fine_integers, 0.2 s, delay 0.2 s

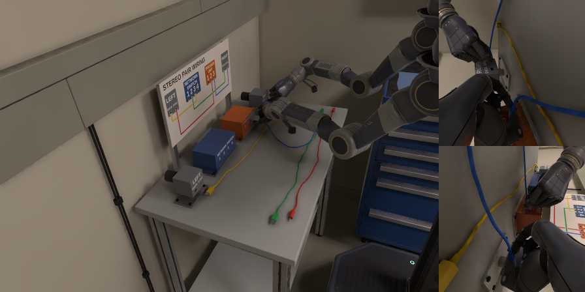R 659 -342 44, 75 2 -66, -2 100 0, 6, tips 18 31 107, 19 59 109, 6 45 63, -10 43 56, -22 42 51. L 659 -154 35, 76 -1 -65, 2 100 0, 5, tips 18 -32 107, 19 -60 108, 6 -45 63, -10 -43 55, -22 -42 50. Base. Camera 206 966 736, 42 -72 -56, -89 -45 -9
65947,-34213,4420,-293,22869,99,604,1764,3105,10702,1859,5892,10853,625,4527,6258,-1011,4343,5583,-2169,4191,5058,65948,-15365,3459,193,22785,-45,495,1830,-3234,10651,1850,-5989,10820,639,-4470,6271,-1046,-4290,5546,-2185,-4182,5036,0,0,0

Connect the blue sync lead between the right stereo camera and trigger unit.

65102,-34462,4372,-101,22745,25,910,1762,3061,10683,1745,6389,10760,625,4501,6893,-1008,4217,6100,-2176,4071,5473,64989,-15412,3182,22,22648,21,845,1830,-3034,10651,1764,-6405,10809,639,-4270,6971,-1046,-4190,5947,-2085,-3982,5536,-25,0,-7
